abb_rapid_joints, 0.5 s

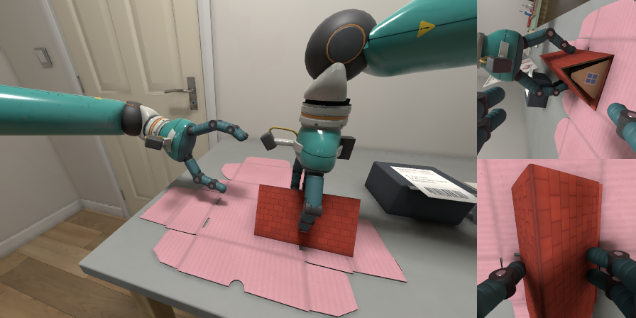R joints 85 45 -77 104 -100 81 -94, 433 -82 849, 0 1 -100, 99 -15 0, 58, tips 0 -38 146, 12 37 146, -12 37 147. L joints 63 51 -60 76 -32 64 96, 479 58 908, -21 -93 -30, -13 33 -93, 100, tips 0 59 146, 12 -58 147, -12 -58 147. Torso joints 466. Base. Head 6 25. Camera 199 10 1048, 90 9 -42, 10 -99 0
T_ROB_R: MoveAbsJ [85.2,45.3,-76.9,104.1,-99.6,81.5,-94.1], vmax, fine, tool0;
T_ROB_R: g_MoveTo 58.0;
T_ROB_R: Set_thumb [0.0,-38.3,145.6];
T_ROB_R: Set_index [11.5,36.6,146.4];
T_ROB_R: Set_middle [-11.5,37.1,146.7];
T_ROB_L: MoveAbsJ [63.0,51.0,-59.5,76.3,-32.5,63.8,96.3], vmax, fine, tool0;
T_ROB_L: g_MoveTo 99.6;
T_ROB_L: Set_thumb [0.0,59.1,145.6];
T_ROB_L: Set_index [11.5,-57.6,146.8];
T_ROB_L: Set_middle [-11.5,-57.6,146.7];
Set_torso [466.1];
Set_base [0.0,0.0,0.0];
Set_head [6.0,25.1];

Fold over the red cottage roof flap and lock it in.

T_ROB_R: MoveAbsJ [84.4,44.2,-76.1,98.9,-95.0,81.9,-99.2], vmax, fine, tool0;
T_ROB_R: g_MoveTo 55.9;
T_ROB_R: Set_thumb [0.0,-36.7,145.5];
T_ROB_R: Set_index [11.5,36.2,146.9];
T_ROB_R: Set_middle [-11.5,36.3,146.1];
T_ROB_L: Set_thumb [0.0,59.3,145.6];
T_ROB_L: Set_index [11.5,-58.0,146.7];
T_ROB_L: Set_middle [-11.5,-58.0,146.7];
